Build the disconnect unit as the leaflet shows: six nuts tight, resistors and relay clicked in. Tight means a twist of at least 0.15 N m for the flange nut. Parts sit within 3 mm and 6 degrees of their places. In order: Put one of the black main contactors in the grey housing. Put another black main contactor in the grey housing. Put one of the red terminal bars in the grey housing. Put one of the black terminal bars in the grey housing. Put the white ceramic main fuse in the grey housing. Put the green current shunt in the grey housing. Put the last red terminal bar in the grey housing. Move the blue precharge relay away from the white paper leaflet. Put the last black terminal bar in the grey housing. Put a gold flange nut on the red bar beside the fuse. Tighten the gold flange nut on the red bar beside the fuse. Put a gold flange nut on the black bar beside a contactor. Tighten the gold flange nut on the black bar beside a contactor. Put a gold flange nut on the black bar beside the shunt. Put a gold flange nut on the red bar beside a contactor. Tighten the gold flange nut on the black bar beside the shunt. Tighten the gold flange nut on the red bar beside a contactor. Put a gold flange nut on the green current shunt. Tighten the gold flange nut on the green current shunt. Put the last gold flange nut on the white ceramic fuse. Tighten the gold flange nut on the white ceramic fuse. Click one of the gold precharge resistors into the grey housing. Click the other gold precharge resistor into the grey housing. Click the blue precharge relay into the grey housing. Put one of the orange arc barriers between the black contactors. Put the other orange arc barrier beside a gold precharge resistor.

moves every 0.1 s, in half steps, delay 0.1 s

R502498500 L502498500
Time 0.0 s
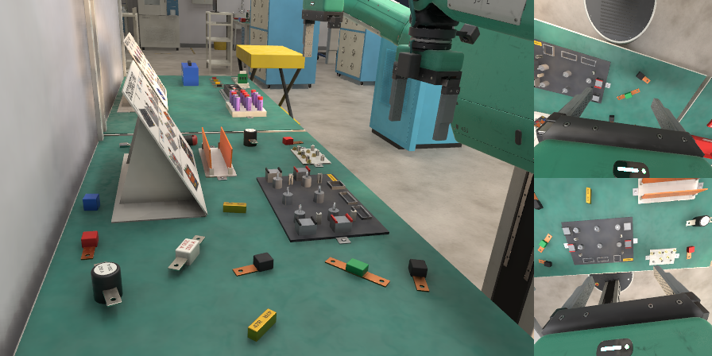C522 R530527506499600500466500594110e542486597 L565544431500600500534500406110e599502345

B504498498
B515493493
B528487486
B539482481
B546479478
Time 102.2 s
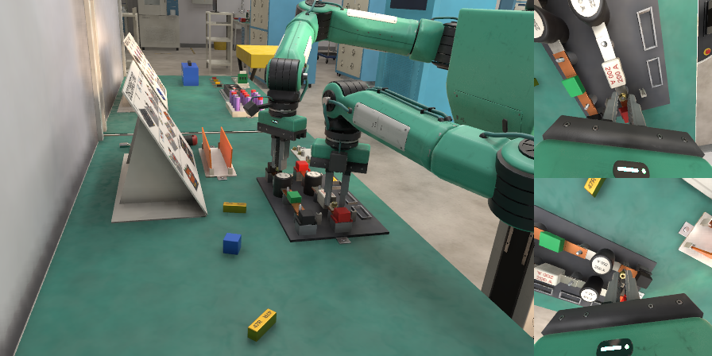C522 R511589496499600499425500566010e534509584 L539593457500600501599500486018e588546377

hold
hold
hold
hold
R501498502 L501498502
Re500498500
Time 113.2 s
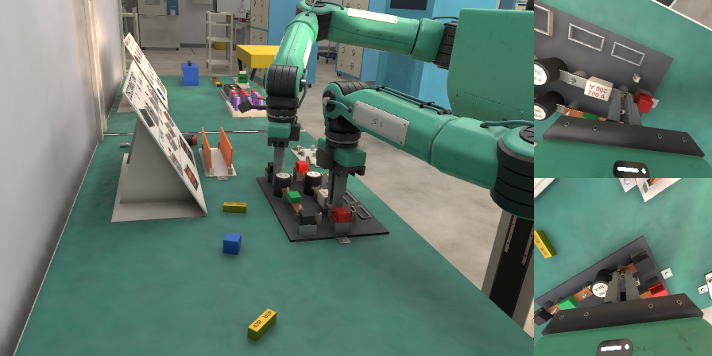C522 R511593496500600500523500597010e534509582 L539593457500600500529500404009e587541377

R500500502500616500500 L501500502500616500500
R501500502500618500500e500490490 L501500502500618500500e496482501
R501500502502618500500 L501500502500618500500
R501500502502618500500 L501500502500618500500
R501500502500618500500 L501500502500618500500
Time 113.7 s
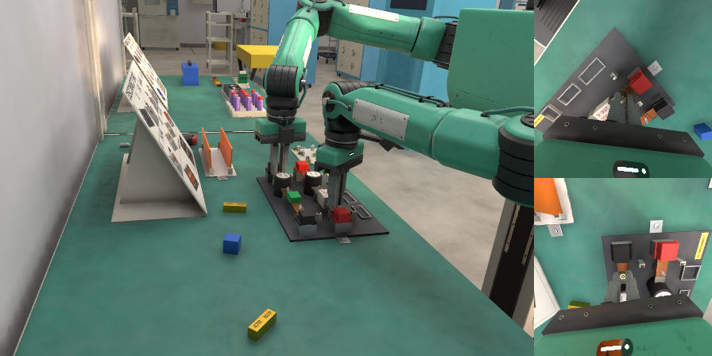C522 R511593496500600500597500525010e534505581 L539593457500600500429500429009e587537376

R501500502500618500500e500488490 L501500502500618500500
R501500502502618500500 L501500502500618502500
R501500502502618500500 L501500502500618502500e495486503
R501500502500618500500 L503500503500618500500
R501500502500616500500 L503500503500618500500
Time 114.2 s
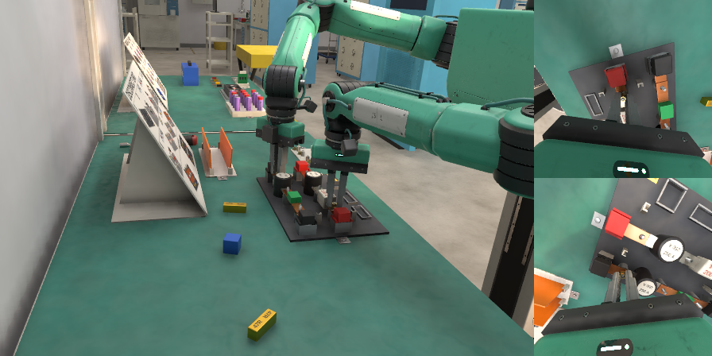C522 R510593496500600500567500425010e534502579 L539593457499600500405499531009e586534376

R501500502502618500500e501484486 L503500503500618500500
R501500502502618500500 L503500503500618500500
R501500502500618500500 L503500503500618500500
R501500502500616500500 L503500503500616500500e495488505
R501500502502616500500 L503500503500616500500
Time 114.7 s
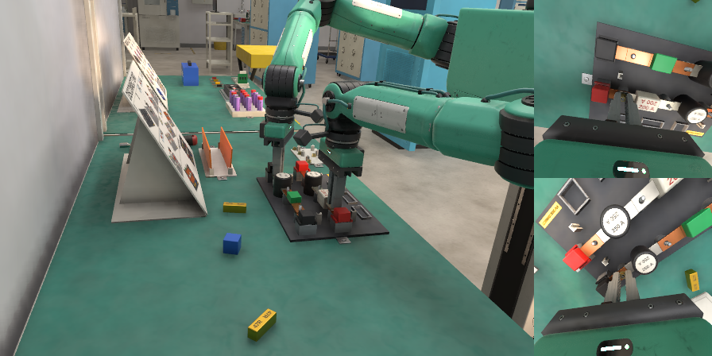C522 R510593496500600499464499407010e535498577 L539593457499600500484500599009e586532376

R501500502502590500500e503482480 L503500503500592500500
R502498500500544500500 L503500503500546500500
R502498500500512500500
hold
hold
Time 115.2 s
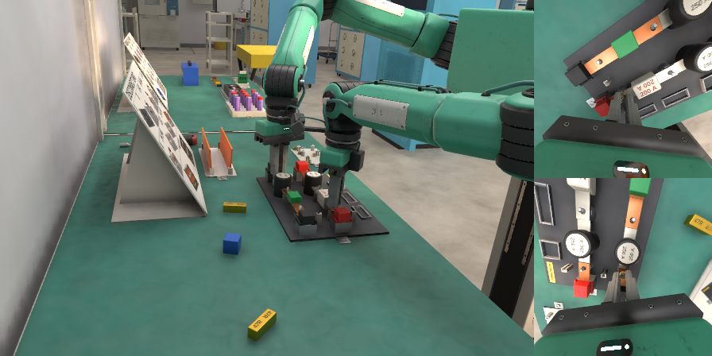C522 R511593496500600499416500446010e536494575 L539593457499600500546500589009e586530376

R502498500500500500510 L504500501500498500510
R502498500500500500508 L504500501500498500509
hold
hold
R501500502500474500500 L501498502500474500500
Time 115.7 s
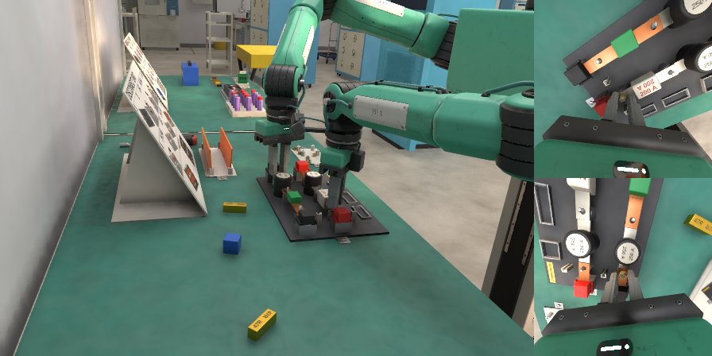C522 R511593496500600499416500446018e536494575 L539593457499600500545500589018e586530376

R501500502500428500500 L501498502500428500500
R501498502500394500500 L502498500500394500500e500510502
R502498500500384500500 L500498500500384500500
R502498500500382500500 L502498500500382500500e500510502
R502500500500382502500 L502500500500382500500
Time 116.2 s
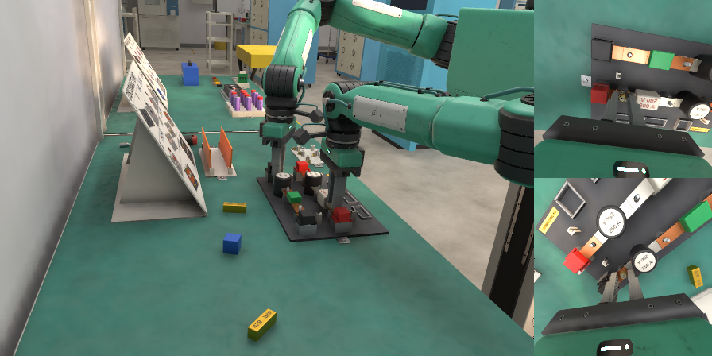C522 R511593497501600500479500402018e535498577 L539593457499600500469500595018e586532376

R502498500500382502500 L502498500500382500500
R502498500500382500500e497516503 L502498500500382500500e500508502
R502498500500384500500 L502498500500384500500
R502498500500384500500 L502498500500384500500
R502500500500382500500 L502500500500382500500e499514504
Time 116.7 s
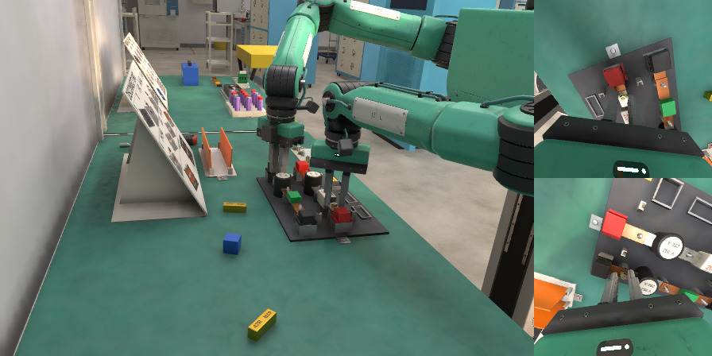C522 R511593497499600501577501436018e534502579 L539593457500600500401500517018e586534376

R502498500500382500500e498516501 L502498500500382500500
R502498500500382500500 L502498500500382500500
R502498500500382500500e498510500 L502498500500382500500
R502500500500382500500 L502500500500382500500
R502498500500384500500 L500498500502384500500e501512502
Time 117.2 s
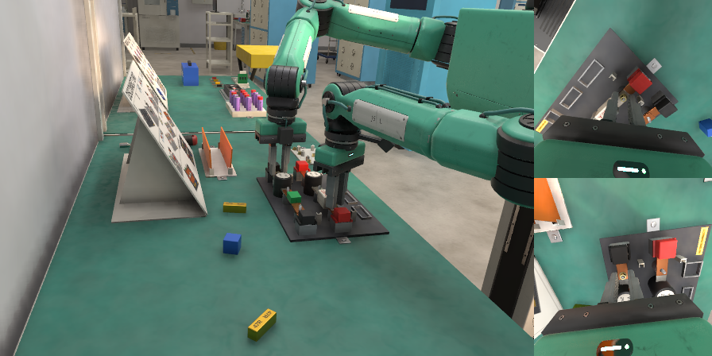C522 R511593497499600500592501539018e534505581 L539593457500600500440500420018e587538377

R502498500500382498500 L502498500500382500500
R502498500500382500500 L502498500500382500500
R502500500500382500500e499514504 L501500502500382500500
R502498500500382500500 L502498500500382500500e501514502
R500498500500384500500 L502498500500384500500
